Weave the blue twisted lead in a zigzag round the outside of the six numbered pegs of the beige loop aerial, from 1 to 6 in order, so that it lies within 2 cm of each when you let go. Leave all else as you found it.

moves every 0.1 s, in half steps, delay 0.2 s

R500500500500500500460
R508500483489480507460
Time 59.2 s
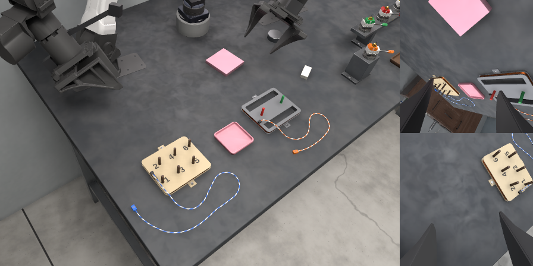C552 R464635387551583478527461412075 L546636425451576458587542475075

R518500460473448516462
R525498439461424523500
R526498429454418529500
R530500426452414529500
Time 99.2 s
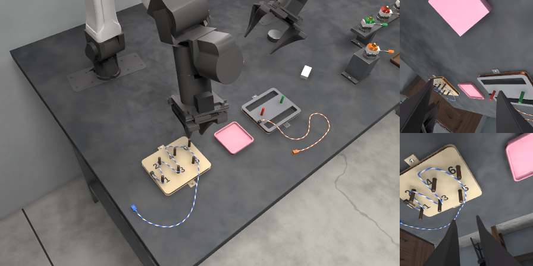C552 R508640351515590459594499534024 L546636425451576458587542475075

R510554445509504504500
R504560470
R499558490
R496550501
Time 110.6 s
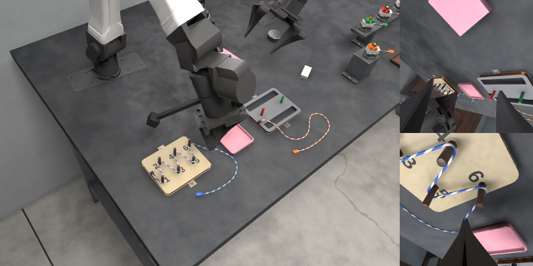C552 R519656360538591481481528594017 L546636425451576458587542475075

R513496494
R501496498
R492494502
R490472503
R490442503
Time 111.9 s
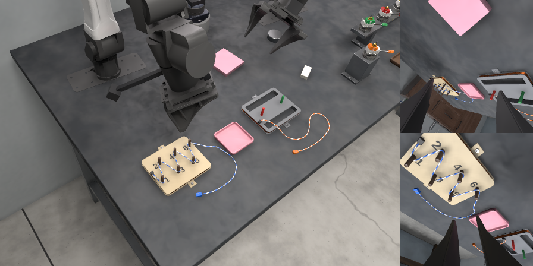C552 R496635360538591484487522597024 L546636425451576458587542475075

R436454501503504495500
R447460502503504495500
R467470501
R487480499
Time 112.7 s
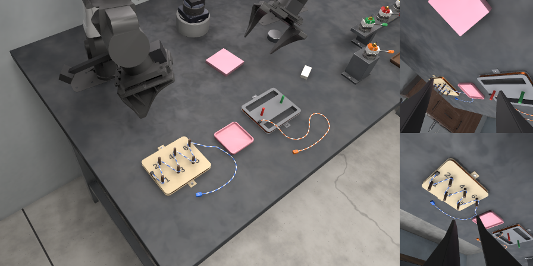C552 R481627359538591487491518598024 L546636425451576458587542475075

hold
hold
hold
hold
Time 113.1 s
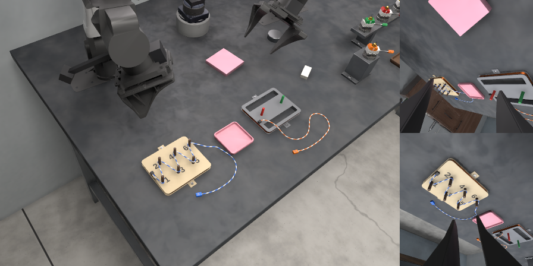C552 R481627359538591487491518598024 L546636425451576458587542475075

hold
hold
hold
hold
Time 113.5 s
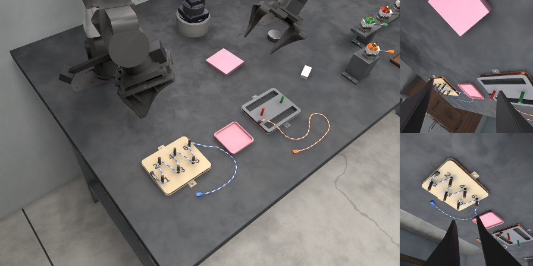C552 R481627359538591487491518598024 L546636425451576458587542475075

done
